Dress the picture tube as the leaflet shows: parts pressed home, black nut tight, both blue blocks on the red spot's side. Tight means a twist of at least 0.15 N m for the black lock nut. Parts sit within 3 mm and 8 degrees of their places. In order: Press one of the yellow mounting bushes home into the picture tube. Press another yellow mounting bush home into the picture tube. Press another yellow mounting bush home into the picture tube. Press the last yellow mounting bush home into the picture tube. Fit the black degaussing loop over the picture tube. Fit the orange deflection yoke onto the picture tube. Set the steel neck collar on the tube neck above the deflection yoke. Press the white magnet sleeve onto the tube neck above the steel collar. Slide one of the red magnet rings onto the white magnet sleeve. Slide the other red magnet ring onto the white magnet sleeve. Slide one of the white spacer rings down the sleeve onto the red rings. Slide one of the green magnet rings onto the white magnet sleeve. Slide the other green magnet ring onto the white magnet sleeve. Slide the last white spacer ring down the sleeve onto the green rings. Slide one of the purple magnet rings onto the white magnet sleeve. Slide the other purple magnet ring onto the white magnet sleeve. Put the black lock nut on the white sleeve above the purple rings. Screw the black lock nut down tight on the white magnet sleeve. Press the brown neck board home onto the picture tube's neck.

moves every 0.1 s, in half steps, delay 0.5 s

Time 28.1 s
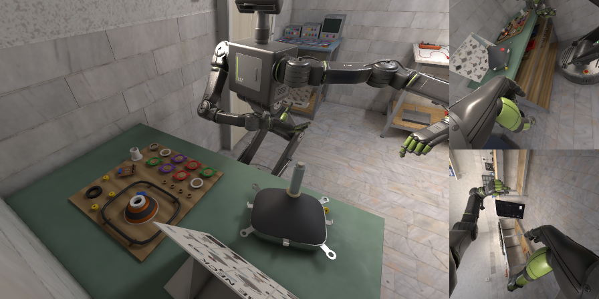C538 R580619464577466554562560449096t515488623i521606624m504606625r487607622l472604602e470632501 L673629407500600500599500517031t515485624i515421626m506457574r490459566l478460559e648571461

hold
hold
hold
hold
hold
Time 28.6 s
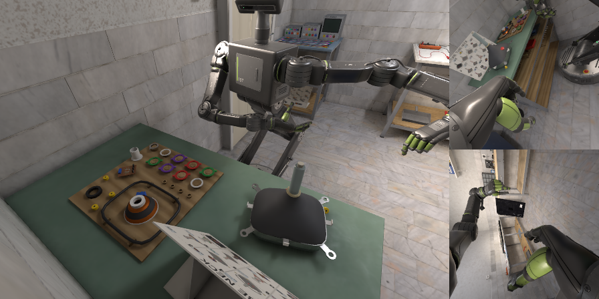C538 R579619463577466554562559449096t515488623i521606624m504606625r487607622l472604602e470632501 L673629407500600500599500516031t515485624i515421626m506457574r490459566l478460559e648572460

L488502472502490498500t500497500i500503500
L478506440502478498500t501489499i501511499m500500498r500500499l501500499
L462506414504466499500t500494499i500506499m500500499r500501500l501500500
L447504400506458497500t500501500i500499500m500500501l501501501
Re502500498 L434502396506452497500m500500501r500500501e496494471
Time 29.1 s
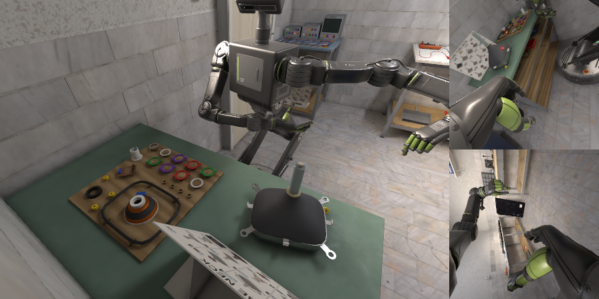C538 R579619463577466554562559449096t515488623i521606624m504606625r487607622l472604602e470632501 L673629407500600500599500516031t515485624i515421626m506457574r490459566l478460559e648572460

L425498399506450497500e495488475
L418494408506448499500e497484477
L411492413506446499500e495474475
L404490420506446499500
L397488429508444501500
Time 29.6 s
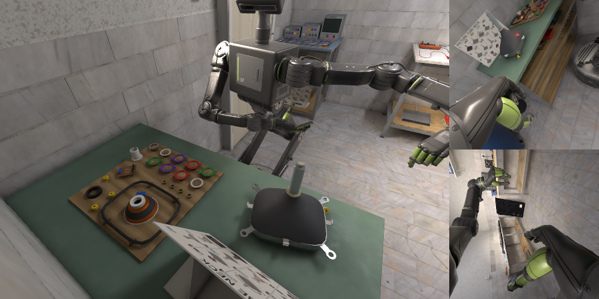C538 R579619463577466554562559449096t515488623i521606624m504606625r487607622l472604602e470632501 L662631383501600505588496548025t515481624i516425625m506457574r490460566l479461560e647572452

L393486441508444503500
L392488450506444503500
L392488465506444503500
L396490477508446503500
L405494489506450503500e452422451
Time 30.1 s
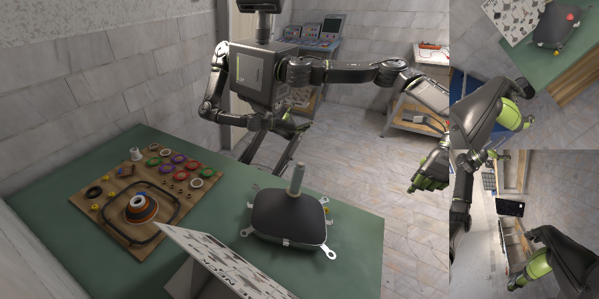C538 R579619463577466554562560449096t515488623i521606624m504606625r487607622l472604602e470632501 L641630362498599511558492581027t515482624i515424625m506457574r490460566l479461560e645564446

L411498500505454505500e446426452
L418502509505456505500e444434456
L425508518503456506500e447448460
L430512524503458506500e468478471
L432516535503458505500e498516484
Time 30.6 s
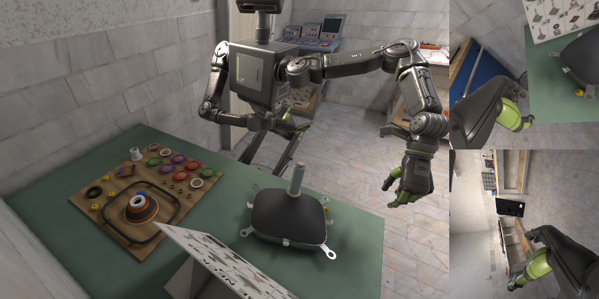C538 R579619463577466554562559449096t515488623i521606624m504606625r487607622l472604602e470632501 L612628351489598514512487598027t515482624i515424625m506457574r490460566l479461560e636544435

L432530551503452506500e514542484
L442540556501452506500
L461540547499464504500
L479532531499478504500
L492516515
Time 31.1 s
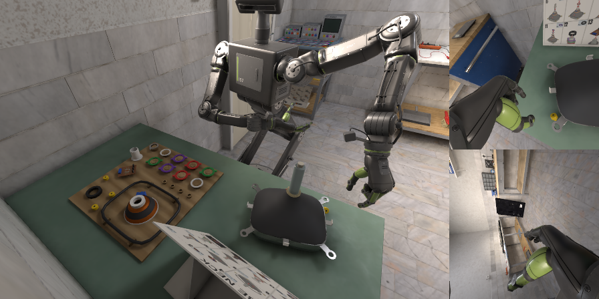C538 R579619463577466554562559449096t515488623i521606624m504606625r487607622l472604602e470632501 L588631357479597511470483594027t515482624i515424625m506457574r490460566l479461560e626534426

L499504506
hold
hold
hold
hold
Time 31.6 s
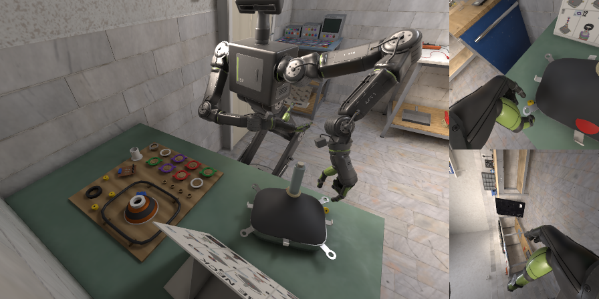C538 R579619463577466554562559449096t515488623i521606624m504606625r487607622l472604602e470632501 L579640367472596504447481582027t515482624i515424625m506457574r490460566l479461560e628542422

L500498502
L502498502
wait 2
L492514501
L484530502
L483538504
L485536504
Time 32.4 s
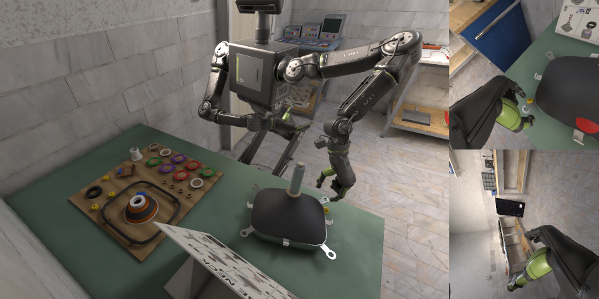C538 R579619463577466554562559449096t515488623i521606624m504606625r487607622l472604602e470632501 L579640367472596504447481582027t515482624i515424625m506457574r490460566l479461560e628542422

L490528503
L494520501
L496516501
L496512501
L498506502
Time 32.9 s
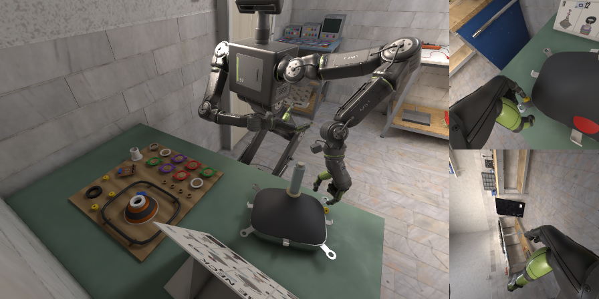C538 R579619463577466554562560449096t515488623i521606624m504606625r487607622l472604602e470632501 L577647367472596505447481582027t515482624i515424625m506457574r490460566l479461560e627549417

hold
hold
hold
L498498502
hold
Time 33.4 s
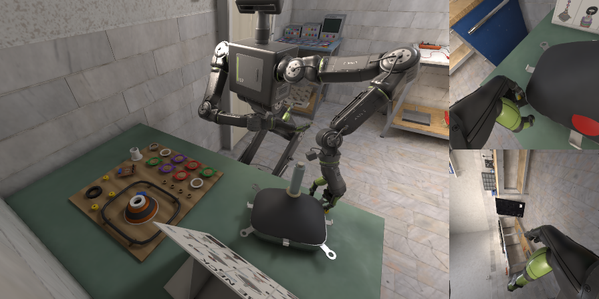C538 R579619463577466554562559449096t515488623i521606624m504606625r487607622l472604602e470632501 L575652367472596504447481582027t515482624i515424625m506457574r490460566l479461560e626552415

hold
hold
hold
hold
hold
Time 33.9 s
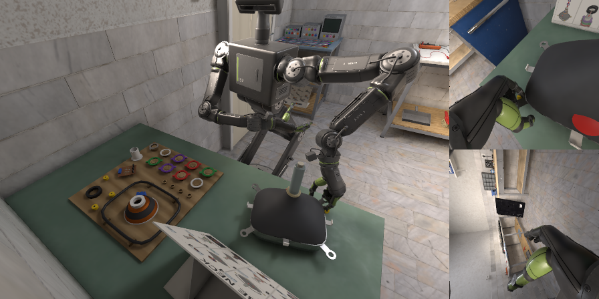C538 R579619463577466554562559449096t515488623i521606624m504606625r487607622l472604602e470632501 L575653367472596504447481582027t515482624i515424625m506457574r490460566l479461560e626552415

L500498502
L504498503
L508498503
L512496504
L512494504
L510496503
L509496505
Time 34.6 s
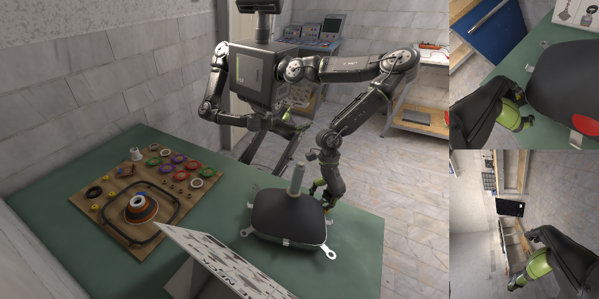C538 R579619463577466554562559449096t515488623i521606624m504606625r487607622l472604602e470632501 L576653368472596504447481582027t515482624i515424625m506457574r490460566l479461560e626552415

L511496506
L509496505
L509498505
L509498505
L508490503
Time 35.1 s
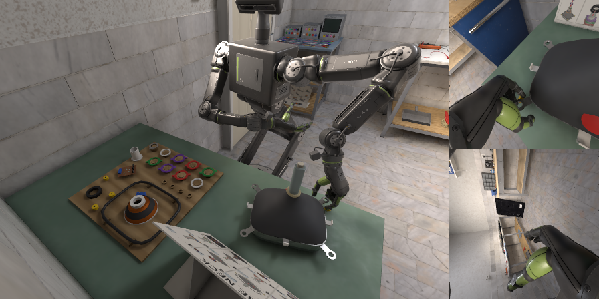C538 R579619463577466554562559449096t515488623i521606624m504606625r487607622l472604602e470632501 L579652368472596504447481582027t515482624i516424625m506457574r490460566l479461560e627549417

L504480501
L502468500
L502458498
L500456500
L500460500
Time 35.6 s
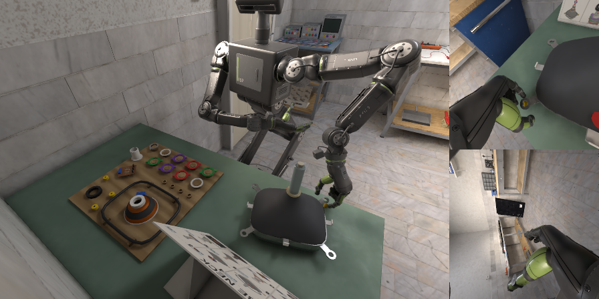C538 R579619463577466554562559449096t515488623i521606624m504606625r487607622l472604602e470632501 L582651369472596504447481582027t515482624i516424625m506457574r490460566l479461560e627547419

L500476500
hold
hold
hold
hold
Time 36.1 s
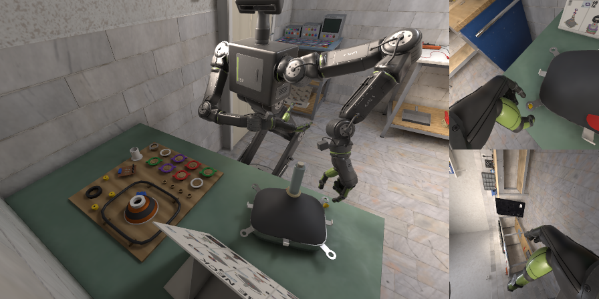C538 R579619463577466554562559449096t515488623i521606624m504606625r487607622l472604602e470632501 L583641369472596504447481582027t515482624i516424625m506457574r490460566l479461560e627540424

L509502509491498505500t500495500i500504500
L520506517482494510500t501480496i501519496m500500498r500500498l500499498
L524508519478494511500t500493499i500507499m500499500r500500499l500499500
L522512517476494513500t501480495i502519495m500500498r500500498l500499498
L518516513476494513500t499508502i499492502m500500501r500500501l500500501
L515518510476496513500e537548536
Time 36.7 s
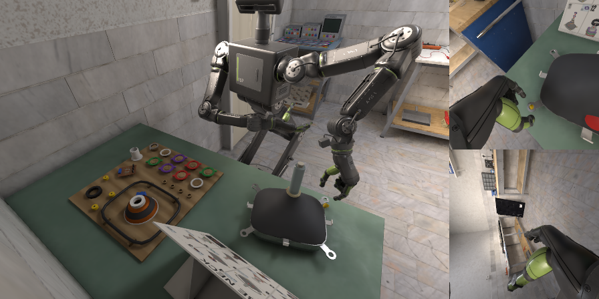C538 R579619463577466554562559449096t515488623i521606624m504606625r487607622l472604602e470632501 L584641369471596502446482583026t515481624i516425625m506457574r490460566l479461560e628539425

L511520510476496513500m500500502e539562540
L507522507476496513500e537568540
L505524505478498511500e529570536
L502522502481500509500e524562534
L500512500489500505500e511540520
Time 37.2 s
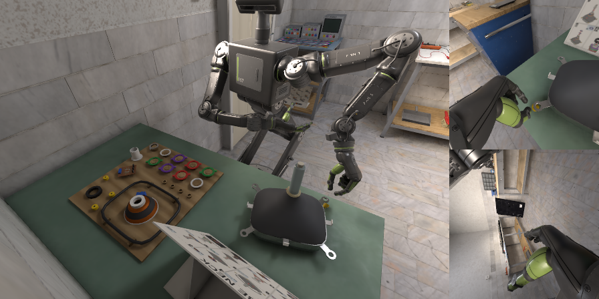C538 R579619463577466554562559449096t515488623i521606624m504606625r487607622l472604602e470632501 L589645372460590480444493582013t515473623i516433625m506457573r490460566l479461559e637547435

L498502500
hold
hold
hold
L492510497500498498500t501499500i500501500e499520492
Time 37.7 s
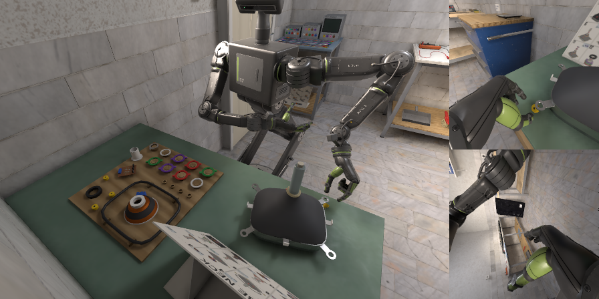C538 R579619463577466554562560449096t515488623i521606624m504606625r487607622l472604602e470632501 L591650373452580464443503582020t515478624i515429625m506457574r490460566l479461560e644563444

L487520494503496496500e500530486
L483522492t500499500
L483520490
L484518488
L485518490
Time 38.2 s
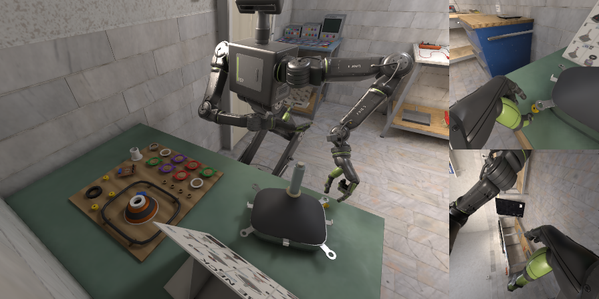C538 R579619463577466554562559449096t515488623i521606624m504606625r487607622l472604602e470632501 L590652373453581464442503581020t515477624i515429625m506457574r490460566l479461560e644565443

L489510494
hold
hold
hold
Lt500496500i500505500
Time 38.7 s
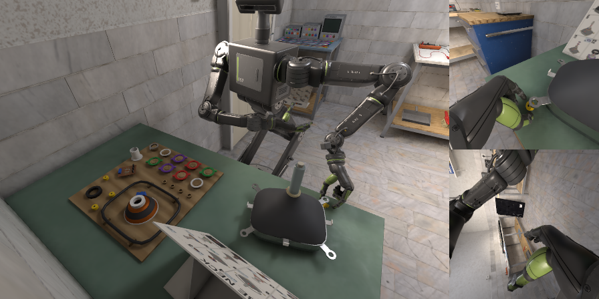C538 R579619463577466554562559449096t515488623i521606624m504606625r487607622l472604602e470632501 L586658370454581464441503581018t515477624i515430625m506457574r490460566l479461560e642570436

hold
Lt500496500i500505500
Lt500496500i500505500
Li500505500
Lt500497500i500506500
Lt500501500i500502499
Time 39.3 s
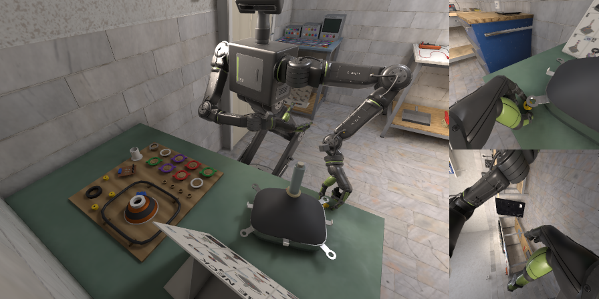C538 R579619463577466554562559449096t515488623i521606624m504606625r487607622l472604602e470632501 L586658370454582464441503581013t515473624i515434626m506457574r490460566l479461560e642571435

Lt501495499i501506498m500500499r500500499l500500499
Lt501490497i502509497m500500497r500500497l500500497
Lt501486496i502511496
Lm500500497r500500497l501500497
Li501512496m500500497r500500497l501499498
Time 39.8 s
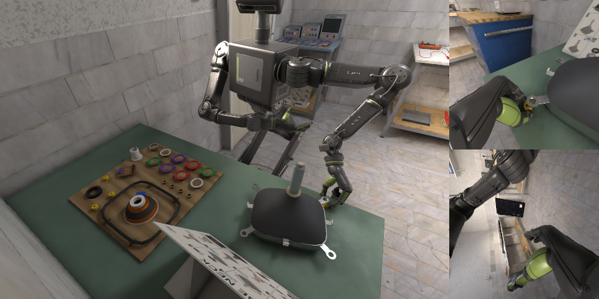C538 R579619463577466554562559449096t515488623i521606624m504606625r487607622l472604602e470632501 L586658370454582464441503581009t515471624i515438626m506457574r490460566l479461560e642571435

Lm500500497r500500497l501499498
Lt502487496m500500497r500500497l500500498
Li502513496m500500497r500500497l500500498
Lm500500497l500500498
Lt501487497m500500497r500499498l500499498
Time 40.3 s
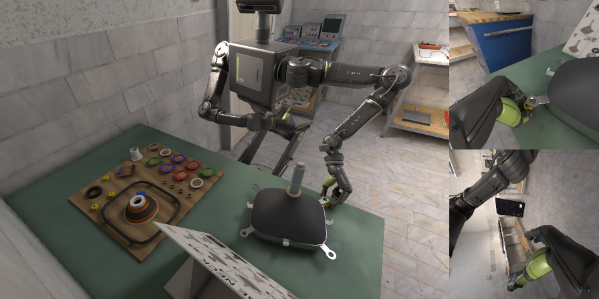C538 R579619463577466554562559449096t515488623i521606624m504606625r487607622l472604602e470632501 L586658370454582464441503581007t515470624i516439625m506456570r490460562l479460555e642571435

L505494505502500498500
L516486514505500495500m500500497r499499498l500499499
L520478519507504491500
L516474516508506487500
L512472512512506484500t501487496m500499499r500498499l500499499
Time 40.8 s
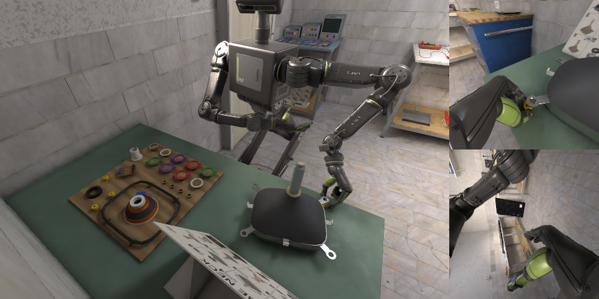C538 R579619463577466554562559449096t515488623i521606624m504606625r487607622l472604602e470632501 L586658370454582464441503581007t515469624i515439625m506456566r491460558l479460552e642571435

L507470505515508480500
L502466502518510474500
L496466499520512471500
L488466496520514471500
L485468494519512468500
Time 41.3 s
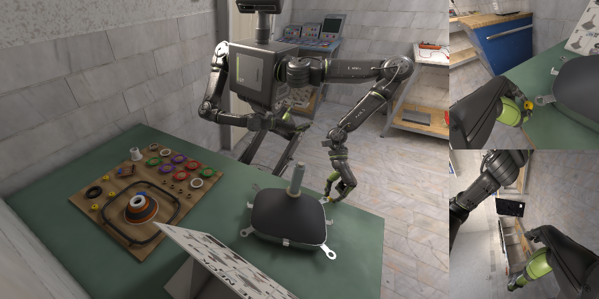C538 R579619463577466554562559449096t515488623i521606624m504606625r487607622l472604602e470632501 L591653373462588472444502583007t515469624i515439625m507456563r490458556l478458551e643562439

L481472491519512468500
L477476489519514468500
L474478484517514466500
L470482484517514466500
L470488486514512470500
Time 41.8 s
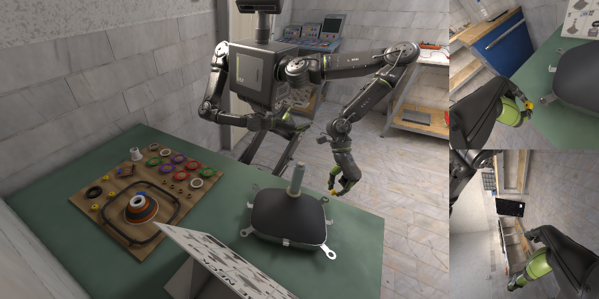C538 R579619463577466554562559449096t515488623i521606624m504606625r487607622l472604602e470632501 L590644373488599493455500589007t515469624i515439625m507455562r490457556l478458551e638552433

L474498486512510475500
L479504489506508483500
L490502497503504492500
L498498502500500498500
hold
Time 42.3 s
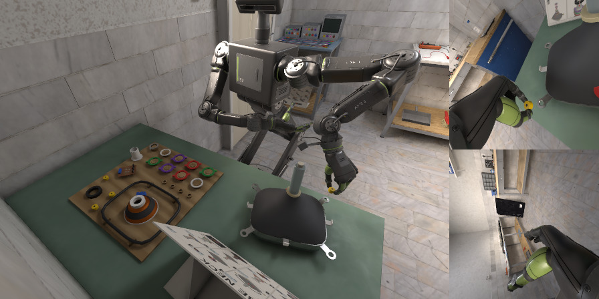C538 R579619463577466554562559449096t515488623i521606624m504606625r487607622l472604602e470632501 L585640370515599508464498593007t515469624i515439625m507455562r490457556l478458551e631557419

hold
L496518499
L494536497
L494536499
L496526501
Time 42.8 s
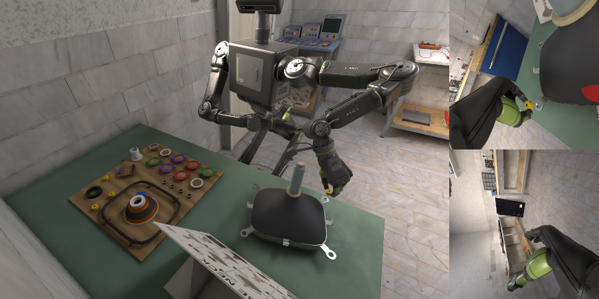C538 R579619463577466554562559449096t515488623i521606624m504606625r487607622l472604602e470632501 L582640369523597511467497594007t515469624i515439625m507455562r490457556l478458551e628561415

L498512502
hold
hold
hold
hold
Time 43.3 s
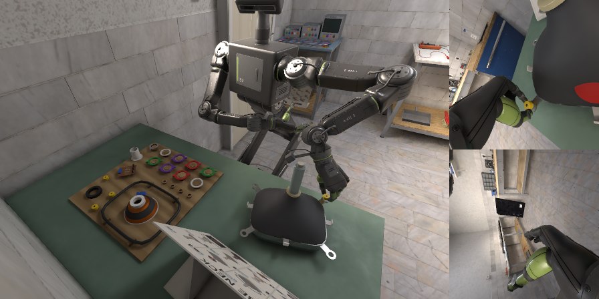C538 R579619463577466554562559449096t515488623i521606624m504606625r487607622l472604602e470632501 L582648368523597511467497594007t515469624i515439625m507455562r490457556l478458551e626564412

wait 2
Lt501493498i501507498
Lt501500500i500501500
L496498499t500502500i500498500
Lt500504500i500496500
Lt500504500i500496500
Li500496500m500500501
